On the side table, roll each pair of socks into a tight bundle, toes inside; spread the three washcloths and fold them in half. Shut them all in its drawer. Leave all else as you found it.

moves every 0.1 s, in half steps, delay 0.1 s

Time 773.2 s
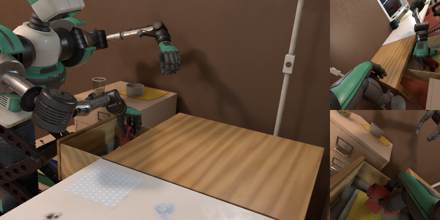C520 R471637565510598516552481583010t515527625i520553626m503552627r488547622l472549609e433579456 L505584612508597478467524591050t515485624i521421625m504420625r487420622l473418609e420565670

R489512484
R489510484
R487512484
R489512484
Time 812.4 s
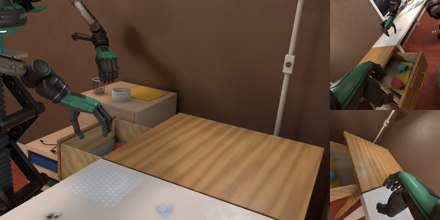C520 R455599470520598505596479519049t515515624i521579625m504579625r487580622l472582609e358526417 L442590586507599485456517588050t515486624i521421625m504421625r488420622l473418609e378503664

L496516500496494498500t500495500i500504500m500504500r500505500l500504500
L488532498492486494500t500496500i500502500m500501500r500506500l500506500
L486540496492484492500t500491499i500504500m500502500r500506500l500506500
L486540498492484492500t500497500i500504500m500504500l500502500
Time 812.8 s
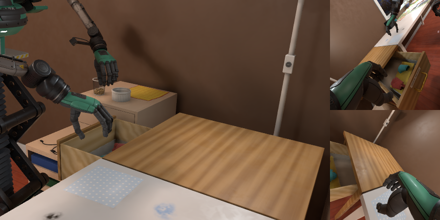C520 R455599470520598505596479519049t515515624i521579625m504579625r487580622l472582609e358526417 L441596586512597481450523584043t515481624i521424625m504423625r488426622l473423609e378505664

L488540500492484494500t500493500i500509500m500510500r500505500l500506500
L490538500492484494500t500491500i500512500m500512500r500508500l500507500
L490532498494488494500t500490500i500512500m500512500r500512500l500512500
L492518496496494498500t500491500i500505500m500505500r500505500l500507500
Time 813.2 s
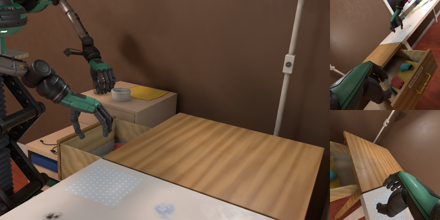C520 R455599470520598505596479519049t515515624i521579625m504579625r487580622l472582609e358526417 L439604586519595477442530576021t515471624i521436625m504436625r488434622l473432609e371514664

L494506498498498500500t500498500i500504500m500505500r500506500l500505500
Lt500498500r500503500l500503500
Lm500501500
Lt500494498i500504499m500501499
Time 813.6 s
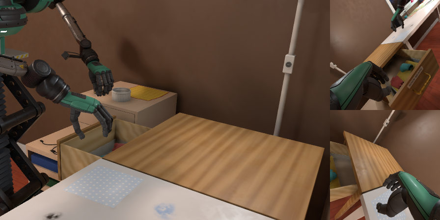C520 R455599470520598504596479519049t515515624i521579625m504579625r487580622l472582609e358526417 L439605585519595476442531575013t515468624i521440625m504440625r488440622l473437609e370516663

Lt499500500i500501500m500501500
L500502502t500497499i500502499m500502499
L500506510504498500500t501493498i500504498m500503499
L502510518508494500500t500501500i500499500m500499500
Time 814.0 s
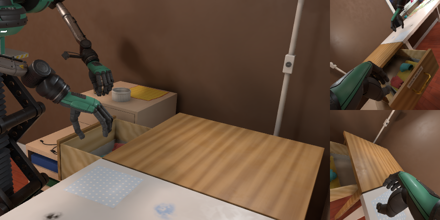C520 R455599470520598504596479519049t515515624i521579625m504579625r487580622l472582609e358526417 L439605586519596477441530575006t515463623i521443624m504442624r488440622l473438609e371515664

L502514524510492500500t500498500i500501500m500501500
L504518528510490498500t500495499i500503500m500501500e524478504
Re500500500 L504518526508490496500t501490497i499506498m500503499e532478500
L502516518506492496500t500505502i500496501m500498501e540476498
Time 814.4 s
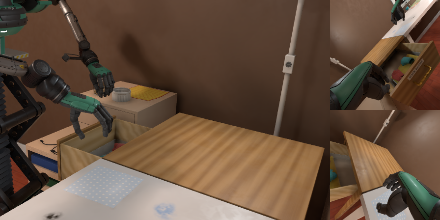C520 R455599470520598504596479519049t515515624i521579625m504579625r487580622l472582609e358526417 L440609592522597485436525573000t516458622i521446624m504443624r488440622l473438609e376510664

Re500496500 L500514508502492494500e546482496
Re500498498 L500512498496494494500e548486494
L494512486492496494500e542500494
Re500498498 L492504476488498494500e538502492
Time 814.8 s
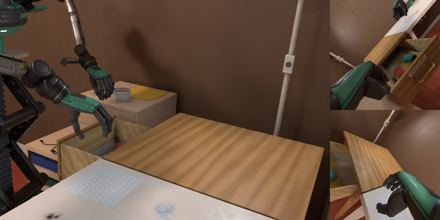C520 R455599470520598505596479519049t515515624i521579625m504579625r487580622l472582609e358525417 L439612592526595485434529569010t515466625i521441625m504441625r488440622l473438609e385508663

L488502472484498496500e538506494
L484504472484498498500e528510494
L488498474486500498500e520510496
L490498480490500498500e516508496
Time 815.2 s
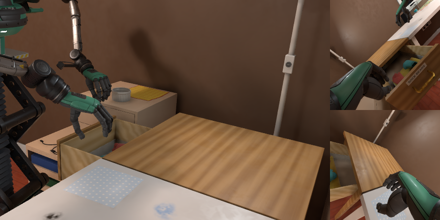C520 R455599470520598504596479519049t515515624i521579625m504579625r487580622l472582609e358525417 L437612585529592474434538565011t515466625i521440625m504440625r488440622l473438609e392510661

L494500488494500498500
hold
L498500500
hold
hold
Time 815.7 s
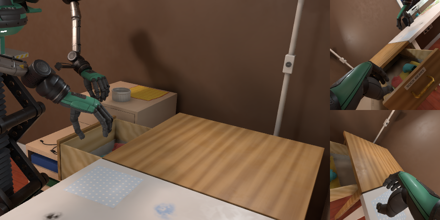C520 R455599470520598504596479519049t515515624i521579625m504579625r487580622l472582609e358525417 L436612584530591472435541564011t515466625i521440625m504440625r488440622l473438609e393510661

L496520500496496498500t500496500i500503500m500503500r500504500l500504500
L494542498494490496500t500494500i500504500m500505500r500505500l500505500
L492550496494488494500t500494500i500505500m500505500r500506500l500505500
L492550496494488492500t500494500i500505500m500505500r500506500l500505500
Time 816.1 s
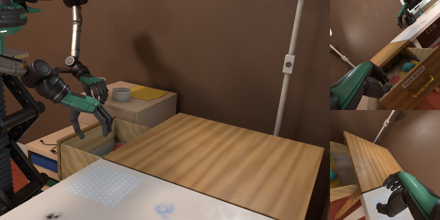C520 R455599470520598504596479519049t515515624i521579625m504579625r487580622l472582609e358525417 L436617583533590470433544560003t515462625i521443625m504444626r488444622l473442609e397514659

L492550498494486492500i500505500m500505500l500505500
L492548498494488494500t500497499i500501500m500501500
L496544498496490494500t500492497i500504498m500502499
L500538496498494494500t501487495i499507497m500503498
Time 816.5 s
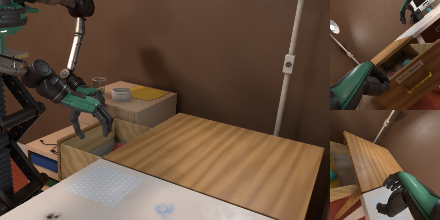C520 R455599470520598504596479519049t515515624i521579625m504579625r487580622l472582609e358525417 L434629583541586470430551550000t515457624i521447626m504448625r488449622l473447609e406528652

L502534496498496496500i499506498
L504534498496496496500t501496499i500503499m500501500
L504534498496494494500i500503499
L504530498
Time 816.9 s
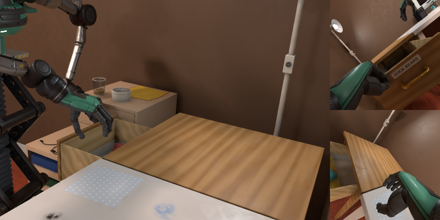C520 R455599470520598504596479519049t515515624i521579625m504579625r487580622l472582609e358525417 L435637582545584469431555547000t515456624i521447626m504449625r488449622l473447609e408537647

L502518498500498498500
L500506500t500497498
hold
L498500500t500497499
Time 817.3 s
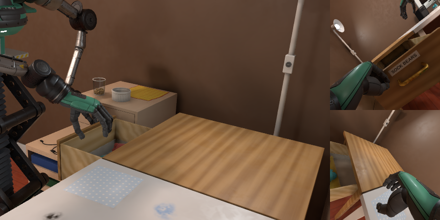C520 R455599470520598505596479519049t515515624i521579625m504579625r487580622l472582609e358525417 L436639582546583469431556546000t515457624i521447625m504449625r488449622l473447609e409539646

L500500500i500502499
L506500496498500498500
L512500494t501495499i499503499
L512500492498500498500i499503499
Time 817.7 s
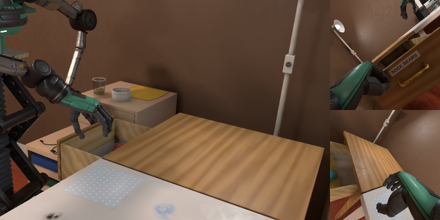C520 R455599470520598504596479519049t515515624i521579625m504579625r487580622l472582609e358525417 L437639581547582468431557545000t515457624i521446625m504449625r488449622l473447609e409540645

L514500492
L514500492498500496500
L518498490
L520500488498500498500
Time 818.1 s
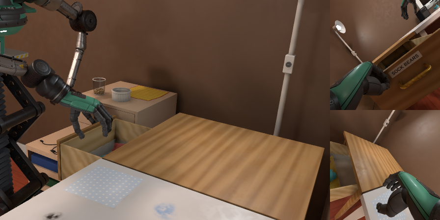C520 R454599471520598504596479519049t515515624i521579625m504579625r487580622l472582609e358525417 L438639580548581467432558545000t515457625i521446625m504453624r488450622l473447609e409541644

L524500486498500498500t500496498m500496501
L524500486
L524500486500500498500
L530500484498500498500
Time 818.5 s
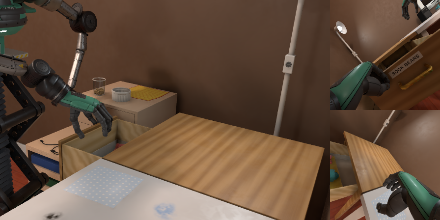C520 R455599471520598504596479519049t515515624i521579625m504579625r487580622l472582609e358525417 L441639579550580467433560544000t515458624i521447625m504454623r488450621l473447609e410542643

L534500480498500498500e516506486
L536500478498500498500m499495502e518506484
L538500478498500498500
L538500478500500498500
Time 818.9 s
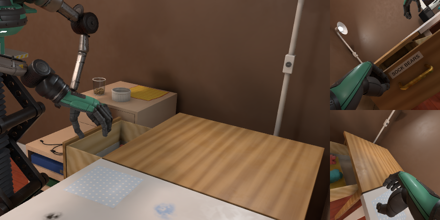C520 R455599471520598504596479519049t515515624i521579625m504579625r487580622l472582609e358525417 L445639576552579466434562542000t515458624i521447625m504454623r488451621l473447609e412543641

L538500478500498496500
L536500480
L536500480498500498500m499494503
L538498478498500498500
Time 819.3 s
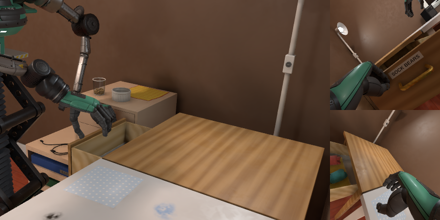C520 R455599470520598504596479519049t515515624i521579625m504579625r487580622l472582609e358525417 L451639573554577466435564541000t515458624i521447625m504455622r488451621l473447609e413545638

L538500478498500498500
L536500480498500496500
L536500480498500496500t501496499
L536498478498500498500
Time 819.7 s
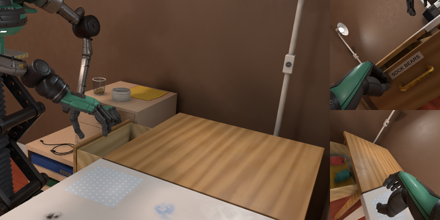C520 R455599470520598504596479519049t515515624i521579625m504579625r487580622l472582609e358525417 L456639570556575465436566540000t515458624i521447625m504455622r488451621l473447609e414546637

L538498478498498498500
L538498478498498496500
L536498478498500496500t500495498e514506478
L536498478
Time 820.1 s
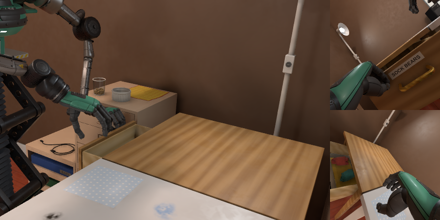C520 R455599471520598504596479519049t515515624i521579625m504579625r487580622l472582609e358525417 L462639567558573465437568538000t516458624i521448625m504455622r488451621l473447609e416548633

L538498476498500498500
L538498476498500496500
L538498476498500496500t500496498
L538498476498500496500
